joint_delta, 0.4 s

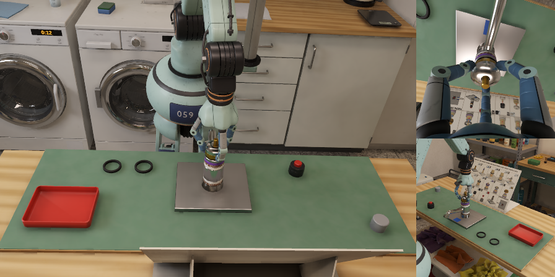R joints -8 19 110 -2 44 -63, 435 64 151, -1 -1 -100, 30 96 -1, 44, tips 0 -30 147, 26 16 147, -26 16 146. Torso joints 280. Base. Camera 1176 -7 764, -79 5 -62, 3 100 5

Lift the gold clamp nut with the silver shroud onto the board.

R501496501505501001485t500515494i481487491m518489492 B500500500
